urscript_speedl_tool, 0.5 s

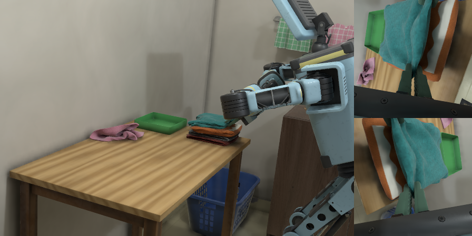R 329 550 2166, -71 70 7, -66 -70 29, 7. L 280 552 2050, -54 70 47, 65 70 -29, 7. Base. Camera 1461, 2 26 97, 100 -8 0

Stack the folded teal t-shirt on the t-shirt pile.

speedl(in_tool([0.001, -0.025, 0.015, -0.03, 0.00, -0.01]), a=5) # right
rq_move(244) # right
speedl(in_tool([-0.006, 0.024, 0.012, 0.03, 0.00, 0.00]), a=5) # left
rq_move(242) # left
set_base([0.000, 0.000, 0.000])
